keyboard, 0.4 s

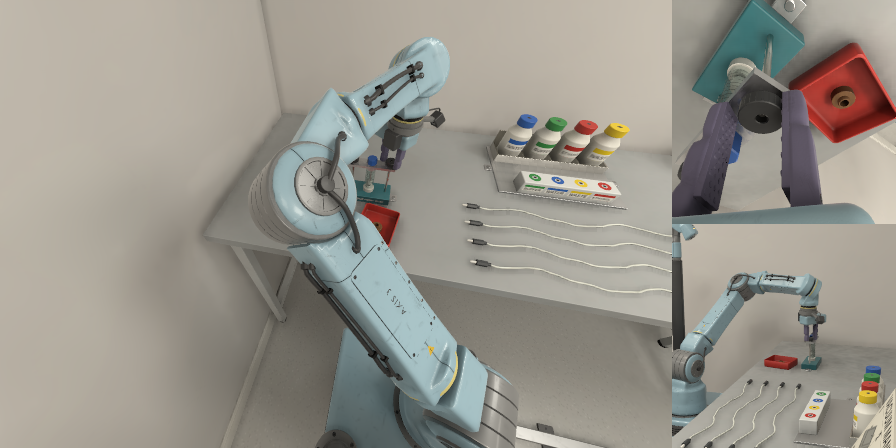R 140 364 461, 0 100 0, 65 0 -76, 30. Camera 490, 0 79 61, 100 0 0

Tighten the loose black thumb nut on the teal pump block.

> d4 s2 q7 z3
